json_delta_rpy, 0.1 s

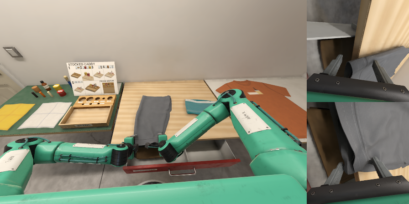R 423 -65 152, 59 9 -80, 81 1 59, 75. L 419 93 155, 58 -21 -78, 80 0 60, 79. Base. Camera 136 -4 819, 70 -4 -71, -6 -100 0

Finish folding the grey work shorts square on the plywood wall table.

{"right": {"position": {"x": 1.1, "y": -0.5, "z": 4.5}, "grip": 0.65}, "left": {"position": {"x": 1.2, "y": 0.2, "z": 4.6}, "grip": 0.67}}
